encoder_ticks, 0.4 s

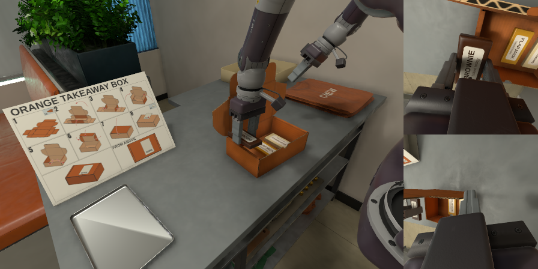R joints 24 46 9 90 63 40 -82, 566 -276 203, 43 44 -79, 20 -90 -39, 0. L joints -21 47 15 86 -7 34 27, 479 43 125, 0 7 -100, 0 -100 -7, 49. Torso joints 784. Base. Camera 90 427 498, 71 -43 -56, -55 -83 -7
2324,2568,2146,3075,2769,2503,1110,0,1808,2582,2216,3028,1968,2431,2355,49,784,0,0,2048

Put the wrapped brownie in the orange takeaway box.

2323,2567,2146,3076,2770,2503,1110,0,1746,2709,2196,2900,1981,2452,2404,44,784,0,0,2048
